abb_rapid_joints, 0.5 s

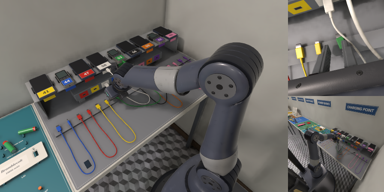R joints -10 18 94 -8 37 14, 556 67 34, 52 1 -86, 1 -100 -1, 24. Torso joints 324. Base. Camera 59 309 597, 52 -44 -73, -66 -75 -2
MoveAbsJ [-9.7,18.4,94.1,-7.6,36.9,14.4], vmax, fine, tool0;
g_MoveTo 24.3;
Set_torso [324.3];
Set_base [0.0,0.0,0.0];

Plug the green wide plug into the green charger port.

MoveAbsJ [-7.9,18.0,94.5,-6.2,36.7,11.6], vmax, fine, tool0;
g_MoveTo 24.4;
